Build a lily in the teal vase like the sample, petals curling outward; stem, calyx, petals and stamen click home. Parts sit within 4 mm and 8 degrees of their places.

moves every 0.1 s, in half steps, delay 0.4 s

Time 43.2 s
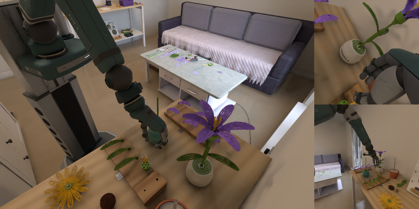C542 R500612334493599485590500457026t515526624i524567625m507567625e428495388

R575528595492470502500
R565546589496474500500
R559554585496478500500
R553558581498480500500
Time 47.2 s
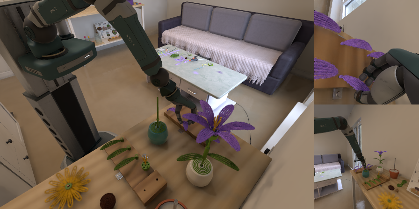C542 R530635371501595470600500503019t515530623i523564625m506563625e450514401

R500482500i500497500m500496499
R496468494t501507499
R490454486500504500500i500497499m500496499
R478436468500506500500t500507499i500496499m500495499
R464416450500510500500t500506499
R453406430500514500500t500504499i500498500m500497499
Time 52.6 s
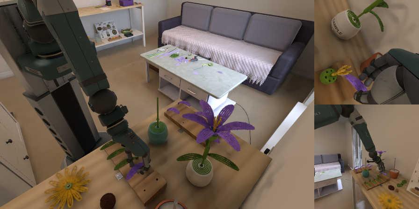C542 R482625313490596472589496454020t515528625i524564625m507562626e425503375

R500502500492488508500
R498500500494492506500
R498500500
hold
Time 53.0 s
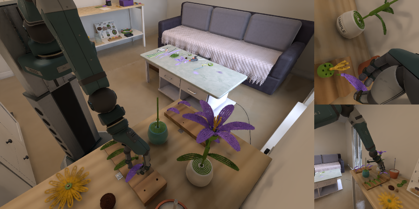C542 R482624311487593465593499464020t515528625i524564626m507562626e425503376

hold
R502502506498498500500
R504504512496494500500
R506504514496492502500
R506504512496494502500
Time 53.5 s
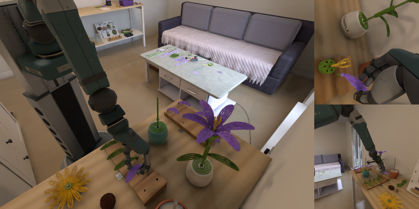C542 R482624311487591462595500467020t515528625i524564626m507562626e425503376

R504502508498496500500
hold
hold
hold
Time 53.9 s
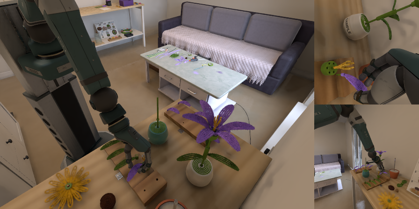C542 R482624313487590459596500471020t515528625i524564626m507562626e426503376

R502504498
R504508496
R506510496
R506510496
R504512498500498500500
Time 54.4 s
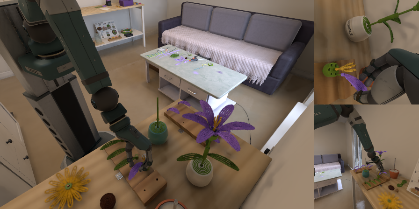C542 R483624314488590458596500472020t515528625i524564626m507562626e426503376

R500512500
R500512502
R498512504
R498510504
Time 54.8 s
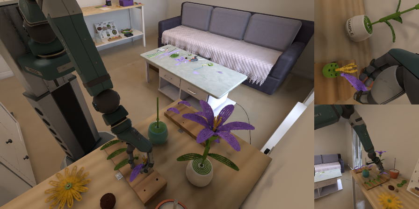C542 R484627313488590458596500472020t515528625i524564626m507562626e427505375

R498504502500500500500
R500500500
hold
Rt500501500
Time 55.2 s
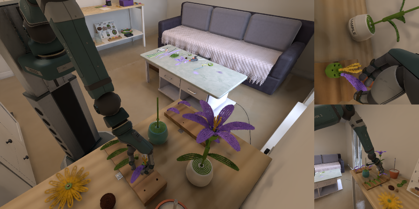C542 R484629313488590458596500473020t515528625i524564626m507562626e428507375

Rm500499500
Rt500499500i500501500m500501500
Rt500497500i500504500m500504500
Rt500495500i500505500m500505500
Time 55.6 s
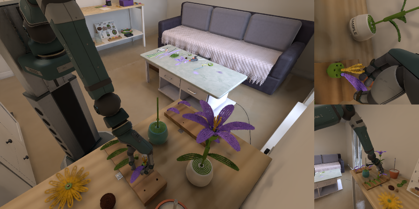C542 R484629314488590458596500473020t515528625i524564626m507562626e428507375

Rt500496500m500506500
Rt500499500i500501500
Rm500502500
hold
hold
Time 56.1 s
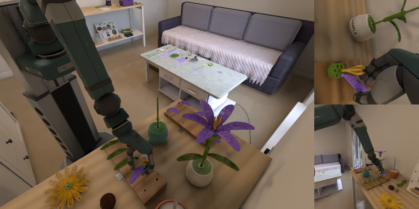C542 R484629314488590458596500473028t515524625i524568626m507567626e428507375

hold
R500492500
R500484500
R500480500
R500480500
R500486500
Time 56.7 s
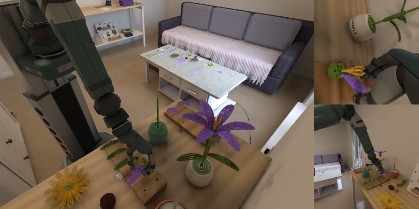C542 R484628313488590458596500473030t515524625i524569626m507569626e428506375

hold
hold
hold
R498500498502504498500t500507500i500488500m500488500
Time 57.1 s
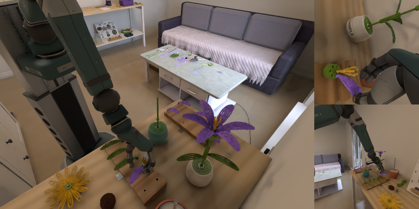C542 R484625314488590458596500473030t515524625i524569626m507569626e427504376

R498500496506508498500
R498500494510512496500t500507499i500493499m500493499
R498500494512514496500t500506499i500497499m500497499
R496500494512514496500t500505500i500499500
R496500496512514496500t500504500
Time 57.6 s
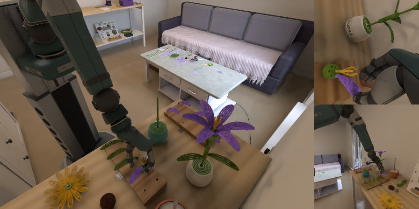C542 R484625313488591460595500470017t515529625i524560626m507561626e426504376

R496500496510514496500t501506498i499497499m499496499
R496500496508512496500t500501500i499500500m500499500
Ri500501500
R500500498502502500500
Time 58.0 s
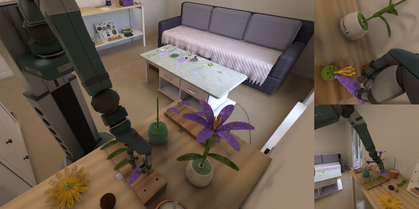C542 R483625313487594469592500461008t515535625i524558625m507558625e426504375

R500500500
hold
R500508502
R502516502
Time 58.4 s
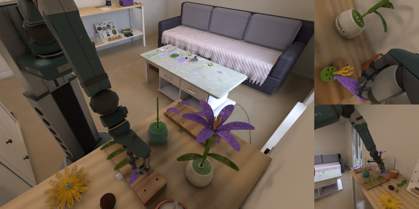C542 R483625312487596474590500456006t515536624i524557625m507557625e426504375

R504518506
R504514508500498500500
R502510508
R502508504
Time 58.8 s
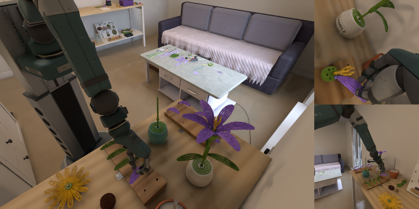C542 R483627312487596474590500456006t515536624i524558625m507557625e426505374

R502510504
R502510504m499501501
R502510506
R502510506500498500500
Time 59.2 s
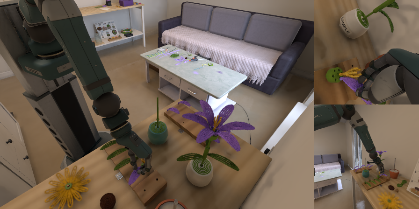C542 R483629314487596474590500457006t515536624i524558625m507557625e427506374

R502512506m500503501
R502514504
R502516504t501501500m501503502
R502518504m501503502
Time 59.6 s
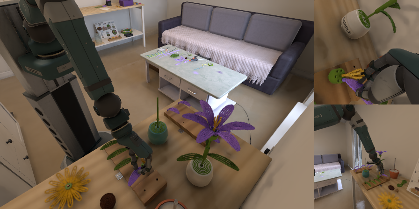C542 R484630315488596473590500457006t515536625i524558625m506556625e428507374

R502520506t502501500
R502522506m501505503
Rt502500500
Rt501499500
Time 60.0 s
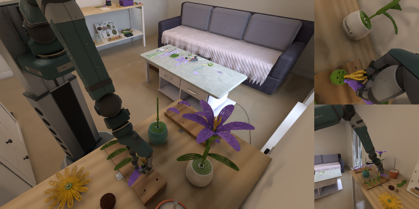C542 R484631315488596473591499458005t514536624i524558625m506555624e428507374

R500510498m501508504
R498502496m500509505
R498496492
R498488492t499498500m500509505
R498478492t499499500
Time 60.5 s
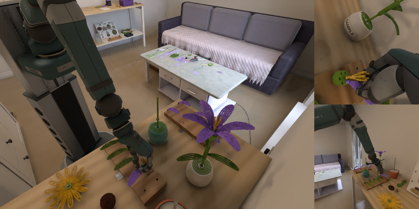C542 R484631316488596473591499458003t516537624i524558625m506554623e428508375

R498468492
R498462494500502500500m500498499
R498464496m500494497
R498478496
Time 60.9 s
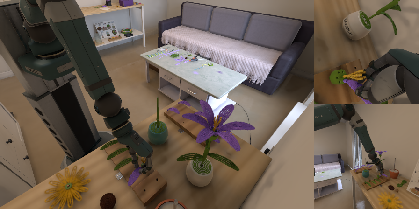C542 R484629315488596473591500458009t516536624i524558625m506561627e427506375

hold
hold
hold
R496500498502508494500t500493500i500507500m500506499
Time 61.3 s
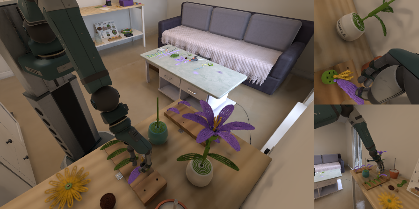C542 R483622314487596473590500457008t515536624i524558625m507560626e425502377

R492500494502518486500t500490500i500511500m500510499
R484500488504530472500i500509500m500509500
R478500484504540462500
R474500482506546454500
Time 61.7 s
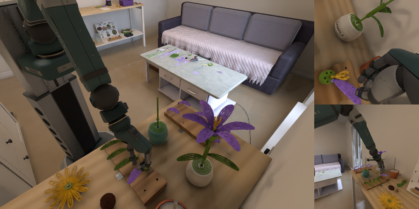C542 R483622313488596474589499455010t515534624i524559625m507559625e425501377

R472502480508546450500
R472504482508544450500
R474508484506536454500
R482522490504522470500
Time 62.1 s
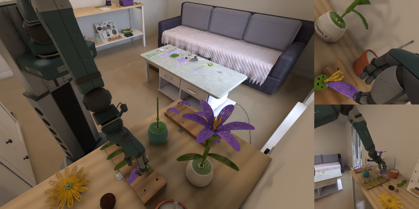C542 R480622311506598479572481433027t515526624i524568625m507568625e422501375

R492534494502510486500
R498528498
R500512498
R510500492
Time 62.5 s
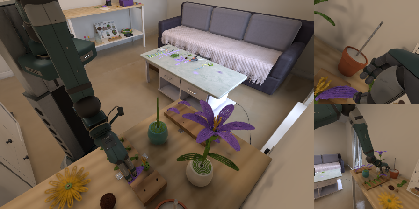C542 R476624308531593479545467417027t515526624i524568625m507568625e421505370

R522498484500498500500
R534500480500496500500
R540500478
R544500480500496500500
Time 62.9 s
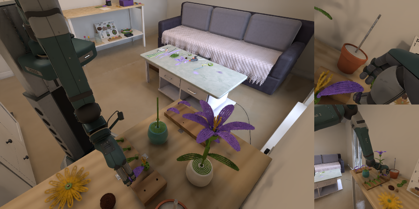C542 R477627307532592479543466416027t515526624i524568625m507568625e422509369

R546500486500494500500
R544500494
R538498498498496500500
R532500502500496500500
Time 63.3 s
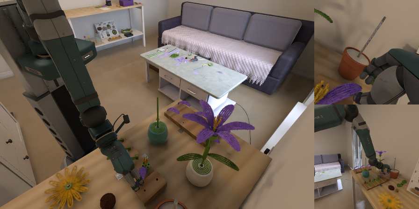C542 R485627303532592480545466417027t515526624i524568625m507568625e425512368

R528500504500496500500
R526500506500496500500
R520500506
R512500504
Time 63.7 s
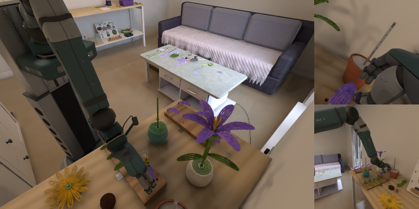C542 R493627302533592481548466419027t515526624i524568625m507568625e428514369

R504498500
R494492496
R486484492498502500500
R486476492
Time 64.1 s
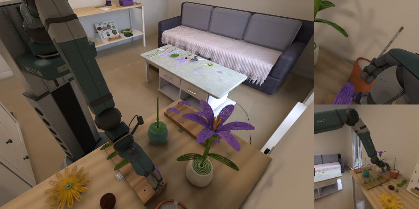C542 R497627303533592482550466420027t515526624i524568625m507568625e429515370

R490474494500502500500
R496484498
R498494498
hold
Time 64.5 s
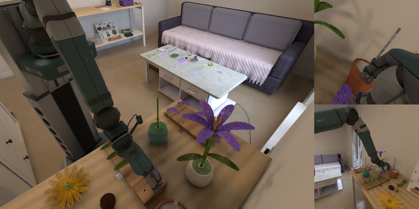C542 R495623301533592480549465420027t515526624i524568625m507568625e428513370

hold
R504488516500496502500
R512472536498492504500
R521450562498484510500
